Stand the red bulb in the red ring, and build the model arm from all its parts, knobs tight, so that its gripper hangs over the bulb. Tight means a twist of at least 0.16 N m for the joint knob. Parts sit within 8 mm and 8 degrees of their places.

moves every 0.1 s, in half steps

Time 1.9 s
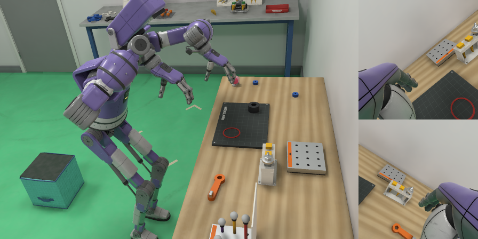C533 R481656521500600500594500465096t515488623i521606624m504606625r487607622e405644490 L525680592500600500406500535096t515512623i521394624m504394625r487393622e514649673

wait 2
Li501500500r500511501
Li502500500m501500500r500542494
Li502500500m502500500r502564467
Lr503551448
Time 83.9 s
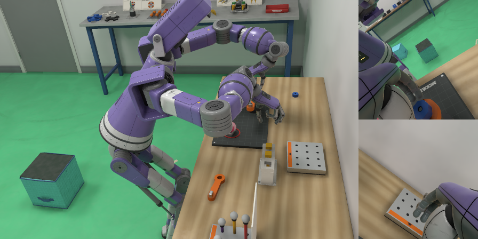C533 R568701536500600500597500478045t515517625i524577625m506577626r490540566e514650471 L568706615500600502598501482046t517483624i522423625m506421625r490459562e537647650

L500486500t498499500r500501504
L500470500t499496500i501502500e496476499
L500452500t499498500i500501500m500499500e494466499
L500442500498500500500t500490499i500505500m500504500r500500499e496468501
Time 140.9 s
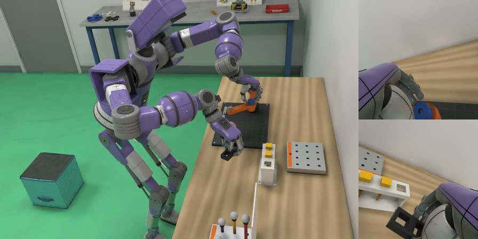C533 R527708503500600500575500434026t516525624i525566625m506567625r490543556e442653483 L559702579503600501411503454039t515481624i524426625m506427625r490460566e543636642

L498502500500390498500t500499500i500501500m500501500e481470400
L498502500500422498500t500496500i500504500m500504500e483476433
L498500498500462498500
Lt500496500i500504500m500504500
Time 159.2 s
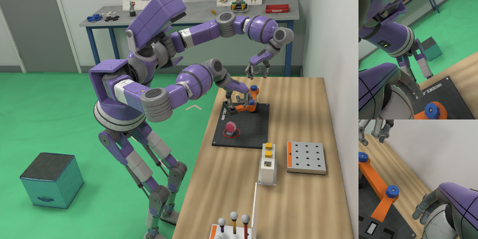C533 R543693554500600502599499513036t515522624i524573625m506573625r490540566e466647495 L573692614501600500599499487044t515483624i524423625m506423625r490460566e543641654

R549504381498526500500
R551510378498528500500e484506489
R551516380498528500500e493506494
R551520382498526500500e502506500
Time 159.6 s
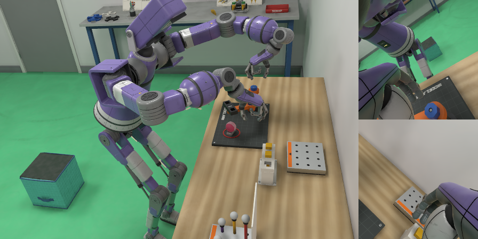C533 R552694533500600502600500496037t515521624i524573625m506573625r490540566e463648493 L573692614501600500599499487044t515483624i524423625m506423625r490460566e543641654

R548532385498526500500e509516504
R543538399496522499500
R531546429496516499500
R519540459498510500500
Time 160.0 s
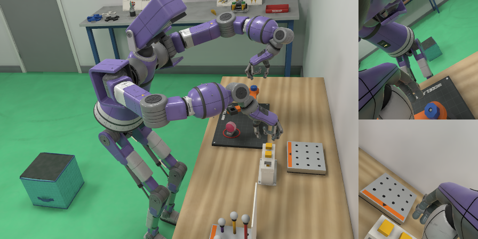C533 R561702509500600500598500478037t515521624i524573625m506573625r490540566e465652494 L573692614501600500599499487044t515483624i524423625m506423625r490460566e543641654

R509526484
R503510496
hold
hold
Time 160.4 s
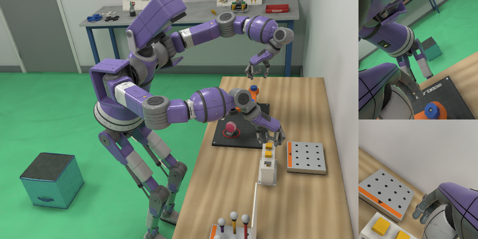C533 R563705506500600500597500476037t515521624i524573625m506573625r490540566e466654495 L573692614501600500599499487044t515483624i524423625m506423625r490460566e543641654

R500512500500502498500
R500526500
R500544500500502500500
R500552500t500502500i500497500m500498500
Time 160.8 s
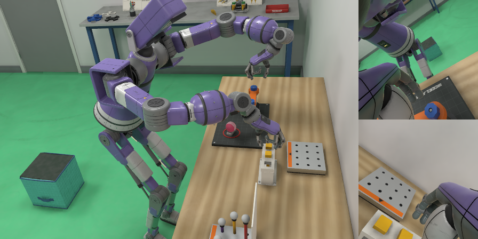C533 R563710506500600500597500475037t515521624i524573625m506573625r490540566e466656495 L573692614501600500599499487044t515483624i524423625m506423625r490460566e543641654

R500552502t500504500i500495500m500496500
R500542502i500495500m500496500
R500524500t500504500i500495500m500496500
Rt500504500i500495500m500496500
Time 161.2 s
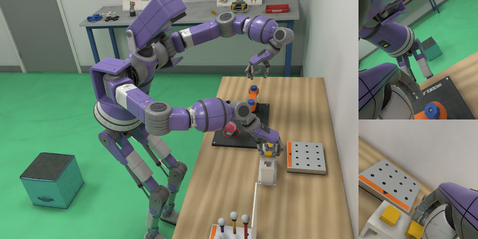C533 R562718507500600500597500475029t515524624i524568625m506569625r490540566e466660495 L573692614501600500599499487044t515483624i524423625m506423625r490460566e543641654

Ri500495500m500496500
Rt500504500i500494500m500496500
Rt500504500i500499500m500496500
Rt500499500m500495500
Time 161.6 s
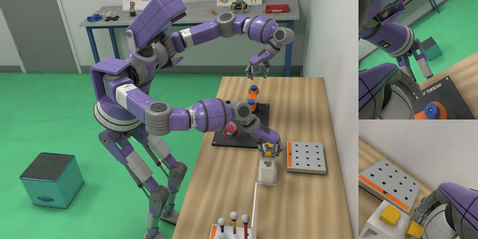C533 R563719506500600500597500475021t515528625i524564626m506564625r490540566e466660495 L573692614501600500599499487044t515483624i524423625m506423625r490460566e543641654

Rt500505499i499495499m500498499
Rt501514496i498490497m500495497r500500498
Rt502522493i498487496m500492496r500500497
Rt502523492i498487495m500491496
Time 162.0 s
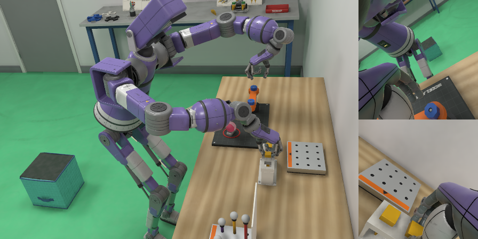C533 R563719506500600500597500475019t515529624i524563626m506563625r490540563e466660495 L573692614501600500599499487044t515483624i524423625m506423625r490460566e543641654

R500498500i498487496m499490497r500500497
R500484500r500500497
R500468500m499490496
R500450500r500501497
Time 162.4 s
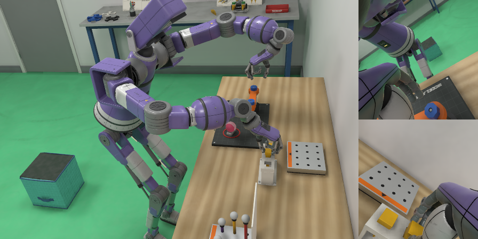C533 R563714506500600500597500475018t515529624i524563626m506563625r490540560e466659495 L573692614501600500599499487044t515483624i524423625m506423625r490460566e543641654

R500438500
R500430500
R500430500i498486495r500501497
R500432502
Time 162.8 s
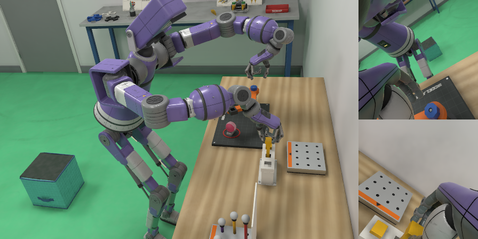C533 R563702506500600500597500475018t515529624i524563626m506563625r490542558e465653495 L573692614501600500599499487044t515483624i524423625m506423625r490460566e543641654

R499428506
R489422524500494500500
R478418551500486500500
R466426577502478500500
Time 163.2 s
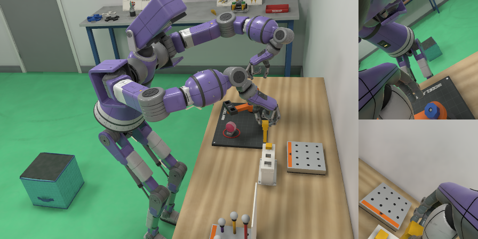C533 R560684514501600500598499481018t515529624i524562626m506563625r490542556e464646495 L573692614500600500599500487044t515483624i524423625m506423625r490460566e543641654

R459442594502474500500
R456454605502470500500e491470502
R453464609502470500500
R453472613502470500500
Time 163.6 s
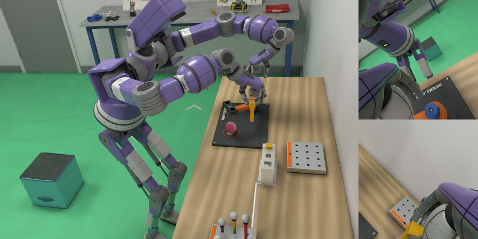C533 R552675532501600501600499499018t515529624i524562626m506563625r490542556e462640494 L573692614501600500599499487044t515483624i524423625m506423625r490460566e543640654

R450482614502468502500
R453488611502468500500
R457496600504472501500
R468506579504478501500
